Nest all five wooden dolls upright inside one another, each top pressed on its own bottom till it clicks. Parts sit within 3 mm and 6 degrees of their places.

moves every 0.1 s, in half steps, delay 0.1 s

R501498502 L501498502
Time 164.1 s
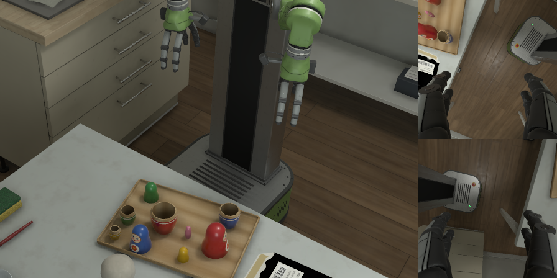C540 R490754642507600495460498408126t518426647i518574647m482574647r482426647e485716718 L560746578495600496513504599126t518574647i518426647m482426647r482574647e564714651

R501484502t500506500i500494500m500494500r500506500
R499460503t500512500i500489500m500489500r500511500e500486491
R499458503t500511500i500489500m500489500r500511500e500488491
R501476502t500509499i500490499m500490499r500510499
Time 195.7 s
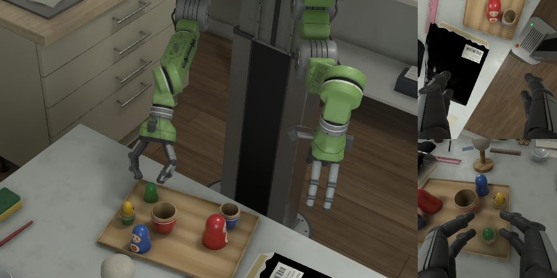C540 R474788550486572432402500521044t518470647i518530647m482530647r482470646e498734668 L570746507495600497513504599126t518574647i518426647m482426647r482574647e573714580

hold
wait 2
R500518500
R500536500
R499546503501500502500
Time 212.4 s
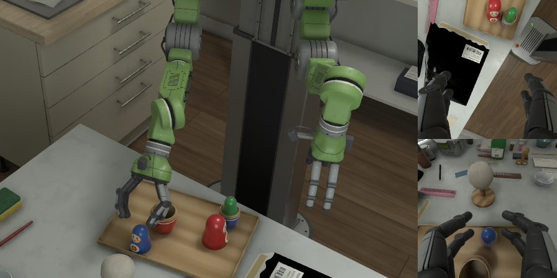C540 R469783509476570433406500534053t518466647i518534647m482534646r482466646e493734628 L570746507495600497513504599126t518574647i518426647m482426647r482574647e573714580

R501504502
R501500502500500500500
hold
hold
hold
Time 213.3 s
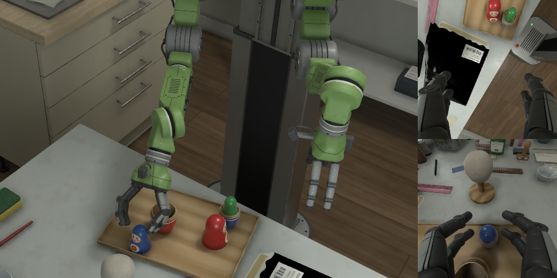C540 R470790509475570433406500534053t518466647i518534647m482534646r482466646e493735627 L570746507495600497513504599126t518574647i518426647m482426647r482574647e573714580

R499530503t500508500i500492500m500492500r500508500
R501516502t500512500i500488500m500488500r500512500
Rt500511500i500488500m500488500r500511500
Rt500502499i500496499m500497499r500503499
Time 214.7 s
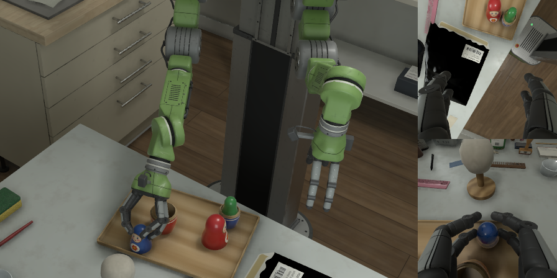C540 R470792509475570433406500534015t518483644i518514643m482525646r482474646e493735627 L570746507495600497513504599126t518574647i518426647m482426647r482574647e573714580

R527410509500492500500
R547406514500488500500
R565416519500484500500
R582434522500480500500
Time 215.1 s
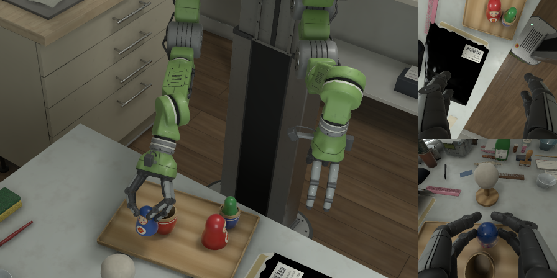C540 R475777510479570432404500530015t518483644i518514643m482525646r482474646e494733630 L570746507495600497513504599126t518574647i518426647m482426647r482574647e573714580

R594450522500476500500
R602466525500474500500
R605476526500472500500
R605488526501472497500
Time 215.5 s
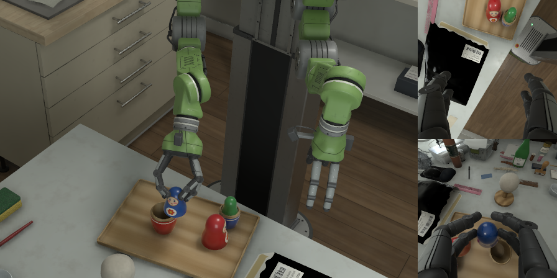C540 R493766514489570429401499515015t518483644i518514643m482525646r482474646e496732635 L570746507495600497513504599126t518574647i518426647m482426647r482574647e573714580

R600494526501474497500
R582498522499478498500
R562498516500484500500
R537500511500490500500
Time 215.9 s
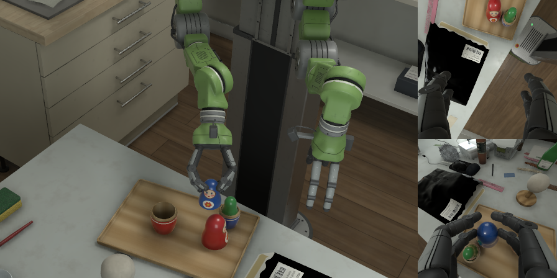C540 R513765519502570428400500497015t518483644i518514643m482525646r482474646e497732639 L570746507495600497513504599126t518574647i518426647m482426647r482574647e573714580

R517500507
R504500504
hold
hold
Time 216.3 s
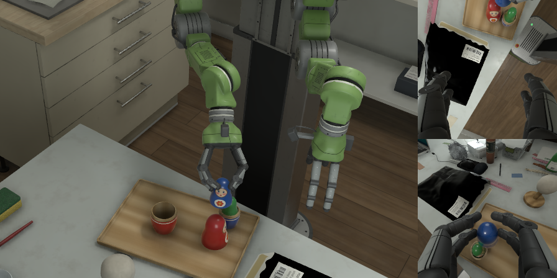C540 R519765520505570429400500493015t518483644i518514643m482525646r482474646e498732639 L570746507495600497513504599126t518574647i518426647m482426647r482574647e573714580

hold
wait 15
R511500517
R523500533e497508521
R530506543e496508529
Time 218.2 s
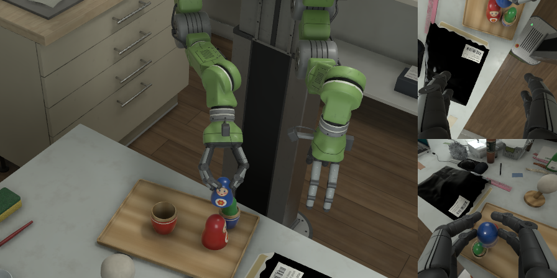C540 R520765522505570429400500493015t518483644i518514643m482525646r482474646e498732640 L570746507495600497513504599126t518574647i518426647m482426647r482574647e573714580

R529512541e496506527
R521516530e496504520
R513522516
R505532506
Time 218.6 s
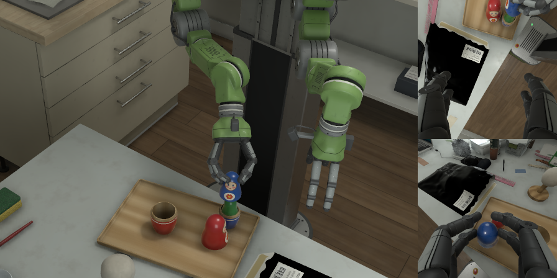C540 R525768529505570429400500493015t518483644i518514643m482525646r482474646e497733646 L570746507495600497513504599126t518574647i518426647m482426647r482574647e573714580

R502544504
R499552503
R499554503
R499546503
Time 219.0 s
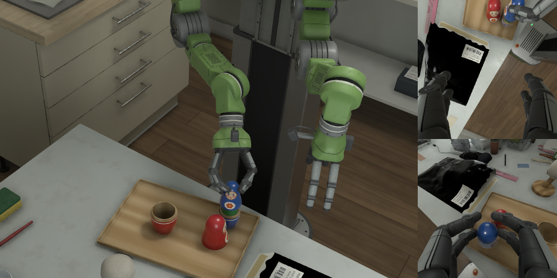C540 R525779529505570429400500493015t518483644i518514643m482525646r482474646e497736647 L570746507495600497513504599126t518574647i518426647m482426647r482574647e573714580

R500534504
R501516502
hold
R499500503
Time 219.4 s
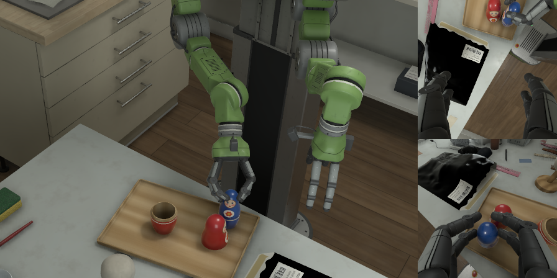C540 R525783529505570429400500493015t518483644i518514643m482525646r482474646e497736646 L570746507495600497513504599126t518574647i518426647m482426647r482574647e573714580

hold
hold
hold
hold
R499500503
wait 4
R499506503t500501499i500498499m500486496r500514496e500488500
R499512503t500502499i500497499m500485496r500515496e500490500
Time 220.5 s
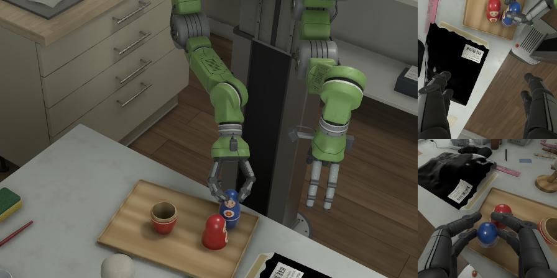C540 R525783529505570429400500493015t518483644i518514643m482525646r482474646e497736647 L570746507495600497513504599126t518574647i518426647m482426647r482574647e573714580

R499516503i500497499e500496500
R499520503e500504500
Rm500485496r500515496e500504500
hold
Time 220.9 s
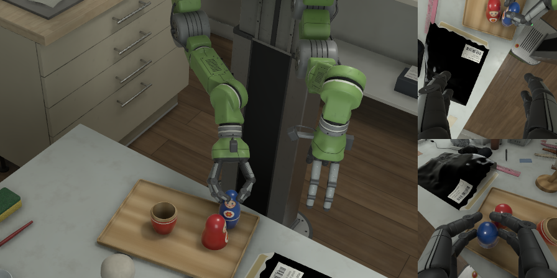C540 R525784529505569428400500493011t518485643i518511642m482525646r482474646e497735646 L570746507495600496513504599126t518574647i518426647m482426647r482574647e573714580

hold
hold
hold
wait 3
R497496504
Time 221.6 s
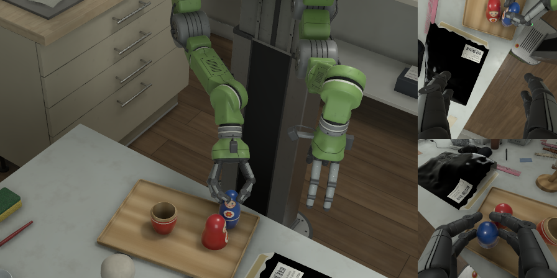C540 R526785529505569428400500493010t518485643i518511642m482525646r482474646e497735646 L570746507495600497513504599126t518574647i518426647m482426647r482574647e573714580

R497476504m500485496r500514496
R496444500t500499500i500501500m500486496
R494414496r500513496
R484400495t500499501i500502501m500487497
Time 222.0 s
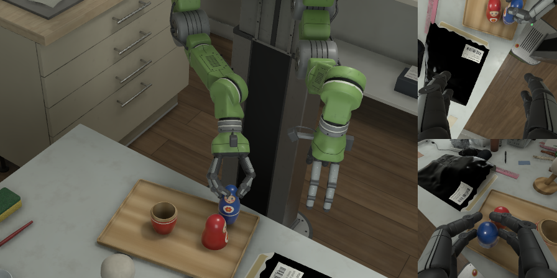C540 R525777529505570429400500493011t518484643i518511642m482525646r482474646e496734647 L570747507495600497513504599126t518574647i518426647m482426647r482574647e573714580

R470398490500502500500r500513497
R449410483500504500500
R428428473500504500500m500487496r500512497
R411456466500506500500
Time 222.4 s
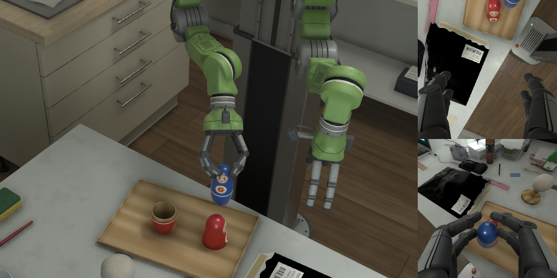C540 R517759526504570429400500494013t518483644i518513643m482526646r482474646e497730645 L570746507495600497513504599126t518574647i518426647m482426647r482574647e573714580

R403480463500506500500
R403506466500506500500
R411520469500506500500
R436532478498506501500
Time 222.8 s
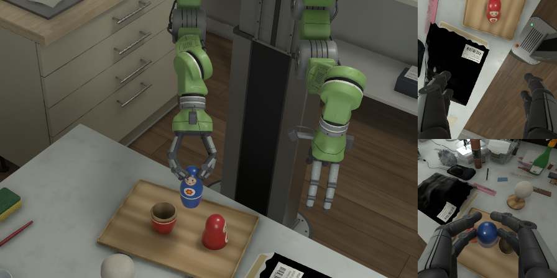C540 R498756518502570429400500498013t518484644i518513643m482525646r482474646e496729639 L570746507495600497513504599126t518574647i518426647m482426647r482574647e573714580

R461534488i500501500
R483526497
R496512500
R502504504
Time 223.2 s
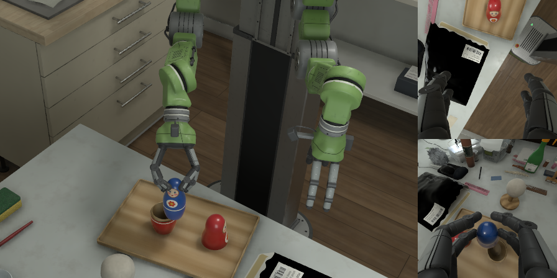C540 R490762515500570428400500500014t518484644i518513643m482525646r482474646e494730637 L570746507495600497513504599126t518574647i518426647m482426647r482574647e573714580

Rt500499500
hold
hold
hold
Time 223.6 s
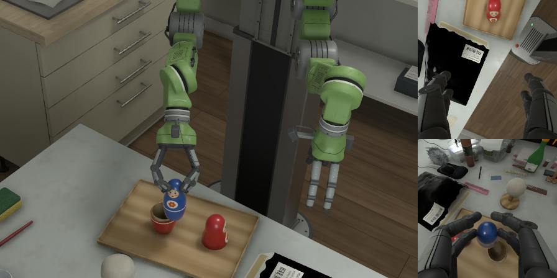C540 R491763515500570428400500500015t518483644i518514643m482525646r482474646e494730637 L570746507495600497513504599126t518574647i518426647m482426647r482574647e573714580

hold
hold
R499496503
hold
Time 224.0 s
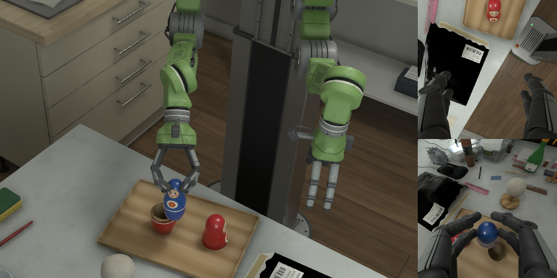C540 R491763515500570428400500500015t518483644i518514643m482525646r482474646e494730637 L570746507495600497513504599126t518574647i518426647m482426647r482574647e573714580

hold
R502498504
hold
hold
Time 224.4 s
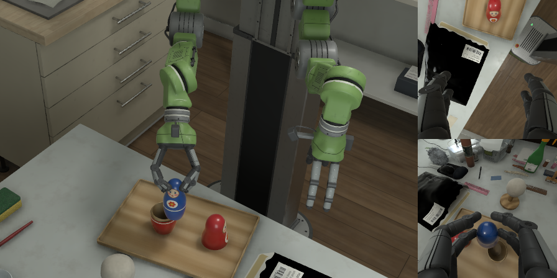C540 R491762516500570428400500500015t518483644i518514643m482525646r482474646e494730637 L570746507495600497513504599126t518574647i518426647m482426647r482574647e573714580

hold
hold
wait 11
R498498505
R488498517
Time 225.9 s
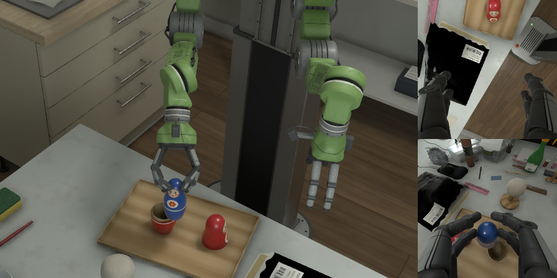C540 R491762516500570428400500500015t518483644i518514643m482525646r482474646e494730637 L570746507495600497513504599126t518574647i518426647m482426647r482574647e573714580

R478500531
R470506539
R470512539
R479516529
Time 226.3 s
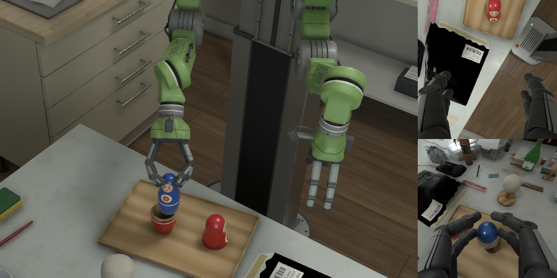C540 R485764522500570428400500500015t518483644i518514643m482525646r482474646e494731643 L570746507495600497513504599126t518574647i518426647m482426647r482574647e573714580

R488522517
R496530509
R500542504
R501548502
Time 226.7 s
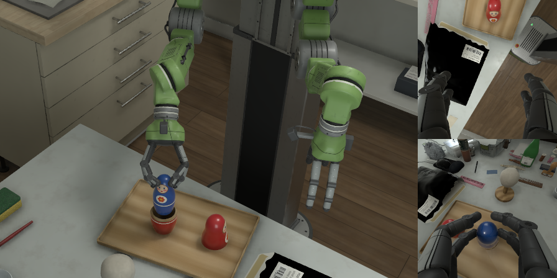C540 R484770524500570428400500500015t518483644i518514643m482525646r482474646e494732645 L570746507495600497513504599126t518574647i518426647m482426647r482574647e573714580

R501550502
R499542503
R500534504
R500528504
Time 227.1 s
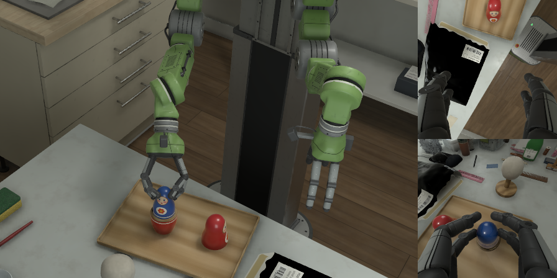C540 R484779524500570428400500500015t518483644i518514643m482525646r482474646e494734646 L570746507495600497513504599126t518574647i518426647m482426647r482574647e573714580

R501524502m500488497
R501516502t500496501i500505501m500493498r500507498
Rt500489502i500514503m500502500r500498500
Rt500484502i500519503m500508500r500492500
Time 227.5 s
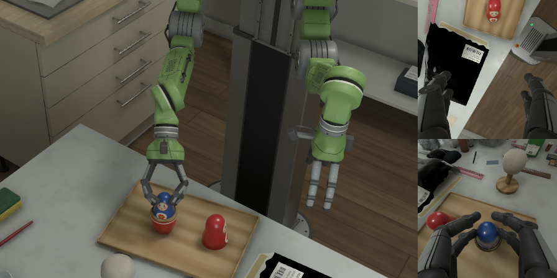C540 R484783524500570428400500500025t518478645i518519644m482526646r482473646e494735646 L570746507495600497513504599126t518574647i518426647m482426647r482574647e573714580

Ri500516502m500509500r500492500
Rr500493500
Rr500497500
Rm500501500
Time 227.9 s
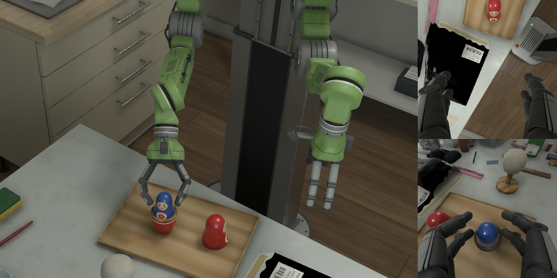C540 R484783524500570428400500500053t518466646i518534646m482535646r482465646e494735646 L570746507495600497513504599126t518574647i518426647m482426647r482574647e573714580

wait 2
R501480502
R505458502
R521434496500498500500
R540426491502494499500t500497500i500503500m500503500r500497500
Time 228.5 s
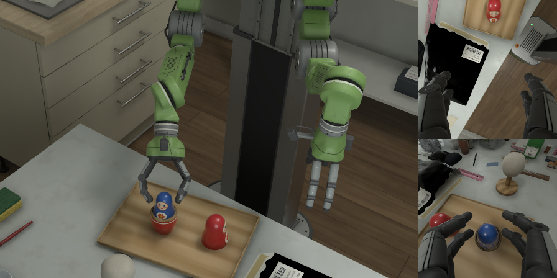C540 R485778524500570428400500500053t518466646i518535646m482535646r482465646e494733646 L570746507495600497513504599126t518574647i518426647m482426647r482574647e573714580

R567436482500490500500t500495500i500504500m500504500r500496500
R587458477500488500500t500496500
R597486474500486500500
R597506474500486500500
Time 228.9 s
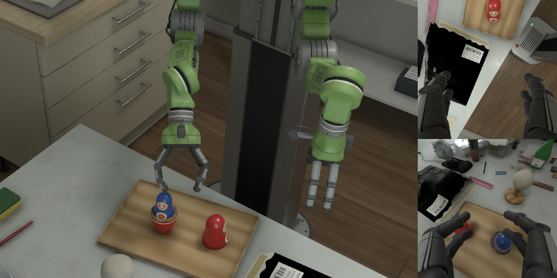C540 R497767521504570429400500494060t518462646i518538646m482538646r482462646e495731642 L570746507495600497513504599126t518574647i518426647m482426647r482574647e573714580

R583534479500488500500
R567552482499490498500
R540558491
R519548497500496500500
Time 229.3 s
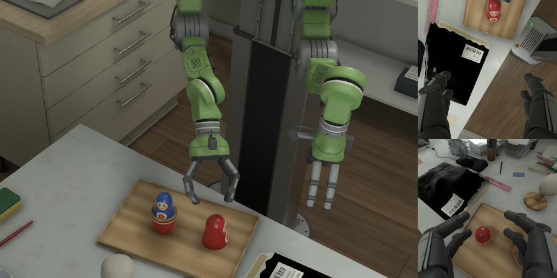C540 R515774515510570429401500486061t518461646i518538646m482538646r482462646e497732636 L570746507495600497513504599126t518574647i518426647m482426647r482574647e573714580

R504530503
R500514504
hold
R499500503
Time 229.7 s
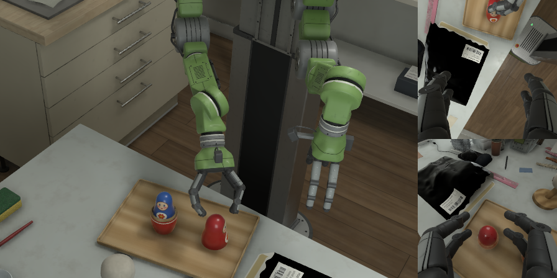C540 R516780515511570430401500484061t518461646i518538646m482538646r482462646e497733635 L570746507495600497513504599126t518574647i518426647m482426647r482574647e573714580

hold
hold
hold
R499518503
R500538504
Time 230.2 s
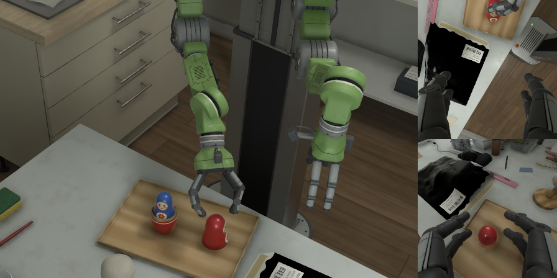C540 R516781515511570430401500484061t518461646i518538646m482538646r482462646e497733635 L570746507495600497513504599126t518574647i518426647m482426647r482574647e573714580

R500550504
R501544502t500503500i500497500m500497500r500503500
R501532502t500508500i500492500m500492500r500508500
R501514502t500512500i500488500m500488500r500512500
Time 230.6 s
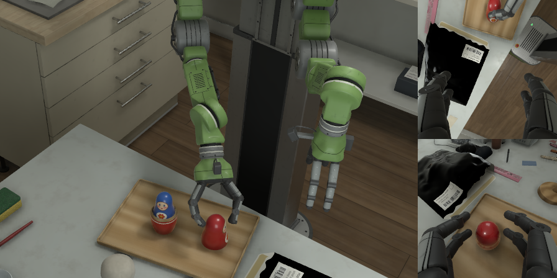C540 R516790515511570430401500484055t518465646i518535646m482536646r482464646e498735634 L570746507495600497513504599126t518574647i518426647m482426647r482574647e573714580

R500504504t500512500i500488500m500488500r500512500
Rt500503500i500496500m500496500r500504500
Rt500502499i500494498m500492498r500508498
Rt500505498i500490497m500486496r500513496
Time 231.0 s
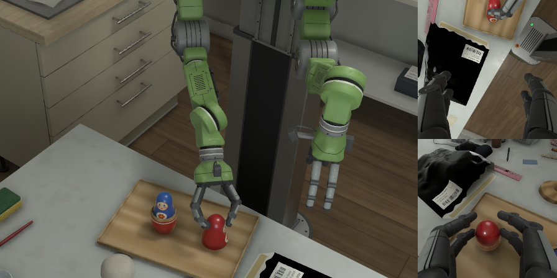C540 R516791515511570430401500484035t518474646i518525646m482530647r482470647e498735635 L570746507495600497513504599126t518574647i518426647m482426647r482574647e573714580

Rt500506498i500490497m500485496r500514496
hold
hold
R499482503
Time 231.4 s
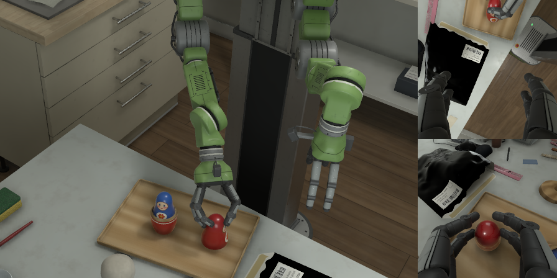C540 R516791515511570430401500484020t518480644i518516643m482529646r482471646e498735635 L570746507495600497513504599126t518574647i518426647m482426647r482574647e573714580

R499460503
R495432503
R490414503499502498500
R482404504499504498500e497490504
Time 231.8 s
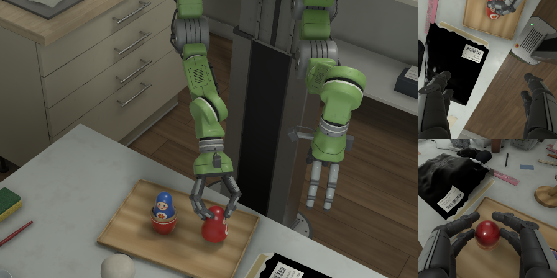C540 R515779515511570429401500485020t518480644i518516643m482529646r482471646e497733636 L570746507495600497513504599126t518574647i518426647m482426647r482574647e573714580

R473402504500506500500
R458408505500508500500
R445418507500510500500
R431436510500514500500
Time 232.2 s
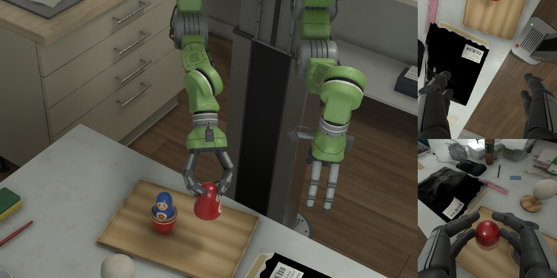C540 R508761516508570429401501490020t518480644i518516643m482529646r482471646e496730637 L570746507495600497513504599126t518574647i518426647m482426647r482574647e573714580

R427454510500516500500
R436476510500514500500
R453488508501510502500
R473496504
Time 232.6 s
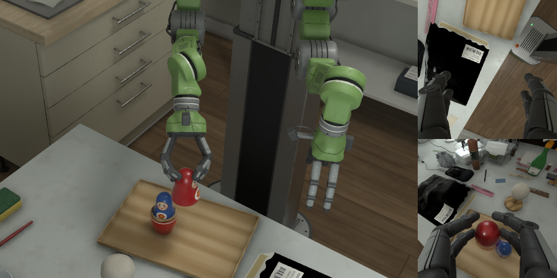C540 R494755517501570429400501499020t518480644i518516643m482529646r482471646e495729637 L570746507495600497513504599126t518574647i518426647m482426647r482574647e573714580

R488498504
R496500504
R499498503
hold
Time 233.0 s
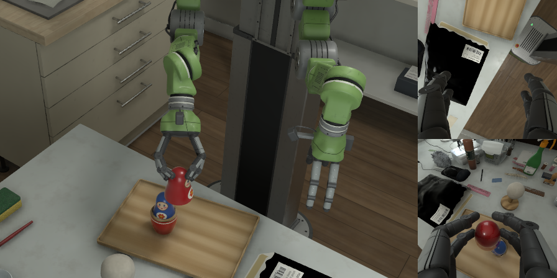C540 R493755518500570429400500500020t518480644i518516643m482529646r482471646e495729637 L570746507495600497513504599126t518574647i518426647m482426647r482574647e573714580

R501498502
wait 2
R485500514
R469502527
R461506533
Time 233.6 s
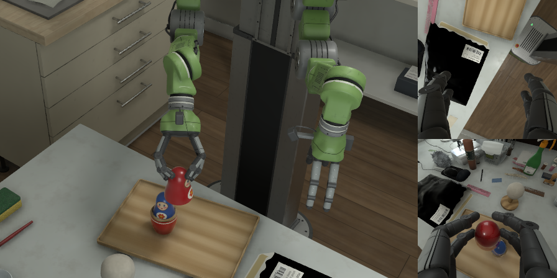C540 R491755519500570429400500500020t518480644i518516643m482529646r482471646e494729639 L570746507495600497513504599126t518574647i518426647m482426647r482574647e573714580

R462512530
R473518522
R484522513
R494528505
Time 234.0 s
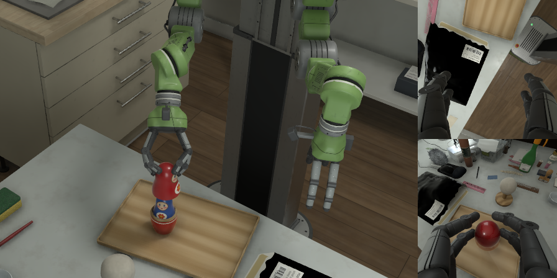C540 R484758524500570429400500500020t518480644i518516643m482529646r482471646e494730644 L570746507495600497513504599126t518574647i518426647m482426647r482574647e573714580

R499540503
R501548502
R502554504
R500552504
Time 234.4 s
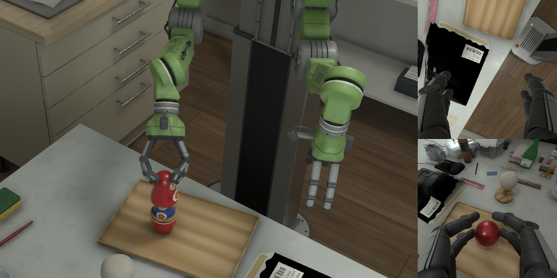C540 R484767524500570429400500500020t518480644i518516643m482529646r482471646e494732645 L570746507495600497513504599126t518574647i518426647m482426647r482574647e573714580

R500548504
R499536503
R501526502
R501514502
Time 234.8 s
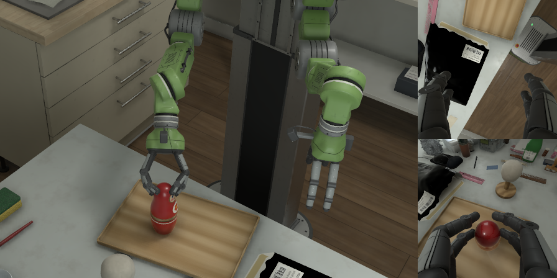C540 R484776524500570429400500500020t518480644i518516643m482529646r482471646e494734645 L570746507495600497513504599126t518574647i518426647m482426647r482574647e573714580

R501504502
hold
hold
R499506503t500501500i500499500m500485496r500515496
R501512502
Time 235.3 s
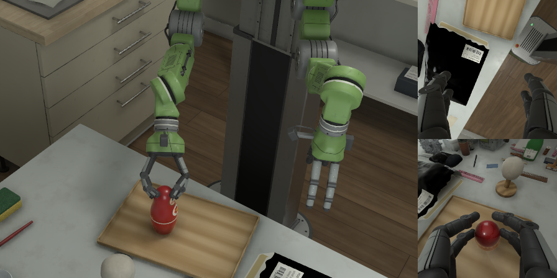C540 R484777524500570429400500500020t518480644i518515643m482529646r482471646e494734645 L570746507495600497513504599126t518574647i518426647m482426647r482574647e573714580

R501516502t500501499
R500520504
Rm500484496
hold
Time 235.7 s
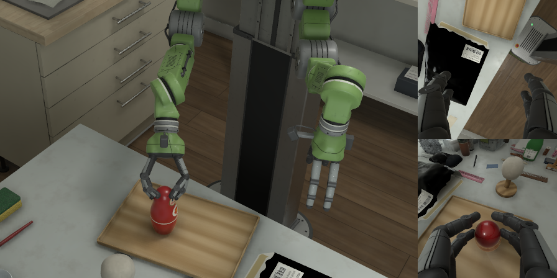C540 R484778524500570428400500500018t518481643i518515643m482529646r482471646e494734645 L570746507495600496513504599126t518574647i518426647m482426647r482574647e573714580

hold
hold
hold
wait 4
R501502502m500485497
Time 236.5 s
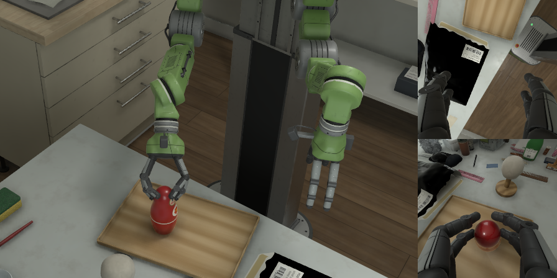C540 R484778524500570428400500500018t518481643i518515643m482529646r482471646e494734645 L570746507495600497513504599126t518574647i518426647m482426647r482574647e573714580

R499492503
R501484502t500499501
R501480502i500501500r500514497
R501480502m500485496
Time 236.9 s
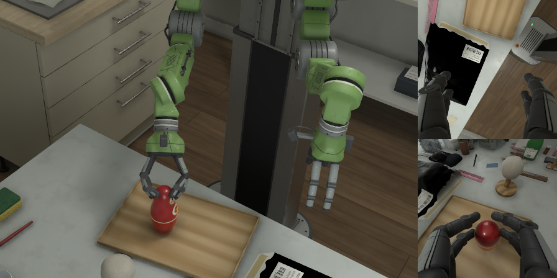C540 R484776524500570429400500500019t518480644i518515643m482529646r482471646e494734645 L570747507495600497513504599126t518574647i518426647m482426647r482574647e573714580

hold
hold
Rm500486497
hold
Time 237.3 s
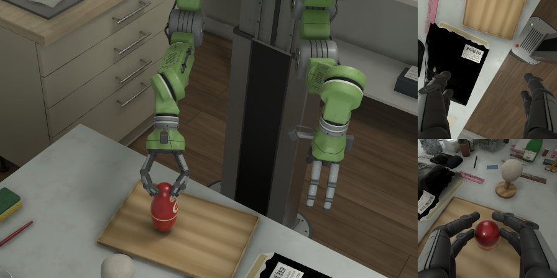C540 R484775524500570429400500500020t518480644i518516643m482529646r482470646e494733645 L570746507495600497513504599126t518574647i518426647m482426647r482574647e573714580

hold
hold
hold
hold
